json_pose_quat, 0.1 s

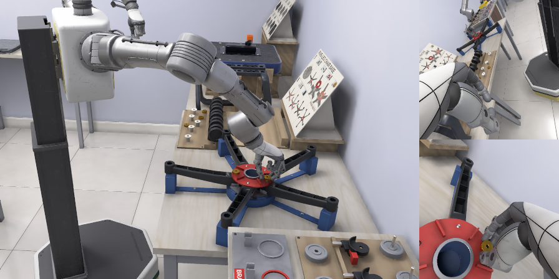R 546 -505 876, 0 0 -100, 97 -25 0, 17, tips 16 33 134, 26 66 135, 7 68 135, -11 47 60. L 365 579 1092, 0 0 -100, -17 99 0, 4, tips 17 -36 122, 19 -66 124, 7 -47 80, -11 -43 71. Base. Camera -117 -1516 1620, 36 81 -46, 92 -38 4
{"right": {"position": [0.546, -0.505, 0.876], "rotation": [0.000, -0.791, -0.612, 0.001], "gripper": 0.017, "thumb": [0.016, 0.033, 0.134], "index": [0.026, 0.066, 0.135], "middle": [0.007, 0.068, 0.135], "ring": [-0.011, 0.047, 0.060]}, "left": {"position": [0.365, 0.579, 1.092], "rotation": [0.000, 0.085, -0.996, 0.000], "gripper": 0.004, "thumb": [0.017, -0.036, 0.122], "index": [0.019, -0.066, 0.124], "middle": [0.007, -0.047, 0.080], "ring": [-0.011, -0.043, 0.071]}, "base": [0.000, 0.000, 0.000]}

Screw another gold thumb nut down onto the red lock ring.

{"right": {"rotation": [0.000, -0.830, -0.558, 0.001], "gripper": 0.002, "thumb": [0.013, 0.045, 0.130], "index": [0.024, 0.060, 0.133], "middle": [0.006, 0.061, 0.133]}, "left": {"position": [0.366, 0.579, 1.092], "index": [0.018, -0.065, 0.124]}}
